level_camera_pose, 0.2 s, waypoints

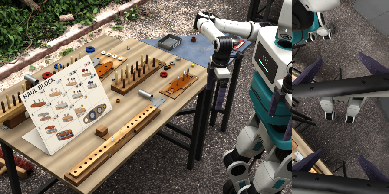R 338 1055 1381, 0 100 0, 17 0 -99, 128. L 546 997 1148, 0 100 0, 17 0 -99, 128. Base. Camera 1319, 3 61 79, 100 -5 0
R585764595500600500517500401128 L637749537500600500517500401128 B500500500

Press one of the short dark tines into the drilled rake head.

R584764595500600500517500401128 L636749537500600500517500401128 B552501506
